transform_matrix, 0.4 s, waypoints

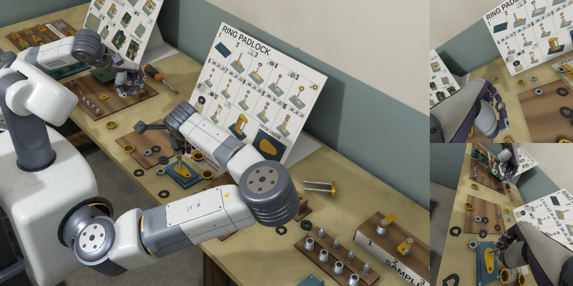R 418 -1 77, 4 1 -100, 56 82 3, 2, tips 16 38 124, 21 56 125, 4 55 125, -12 51 122, -28 53 110. L 450 262 119, 3 -15 -99, -99 -17 0, 9, tips 18 -30 107, 18 -63 108, 6 -45 63, -10 -43 56, -22 -42 51. Base. Camera -173 -817 952, 51 57 -64, 76 -65 1
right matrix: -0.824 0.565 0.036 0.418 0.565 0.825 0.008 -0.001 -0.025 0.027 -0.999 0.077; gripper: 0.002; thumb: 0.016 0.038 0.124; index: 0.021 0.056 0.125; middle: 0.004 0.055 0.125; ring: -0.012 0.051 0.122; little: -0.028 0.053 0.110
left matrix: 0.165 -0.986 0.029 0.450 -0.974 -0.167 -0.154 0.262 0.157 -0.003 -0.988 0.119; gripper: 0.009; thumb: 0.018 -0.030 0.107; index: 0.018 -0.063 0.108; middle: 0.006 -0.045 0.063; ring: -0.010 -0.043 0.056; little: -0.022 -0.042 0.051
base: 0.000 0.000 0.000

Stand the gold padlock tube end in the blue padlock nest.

right matrix: -0.824 0.565 0.036 0.418 0.565 0.825 0.010 -0.001 -0.024 0.028 -0.999 0.077; thumb: 0.016 0.037 0.124; index: 0.021 0.057 0.125; middle: 0.004 0.056 0.125
left matrix: 0.162 -0.986 0.028 0.450 -0.974 -0.164 -0.153 0.261 0.156 -0.003 -0.988 0.118; gripper: 0.000; thumb: 0.018 -0.033 0.105; index: 0.018 -0.057 0.106; ring: -0.011 -0.043 0.055; little: -0.022 -0.041 0.051
base: 0.000 0.000 -0.001
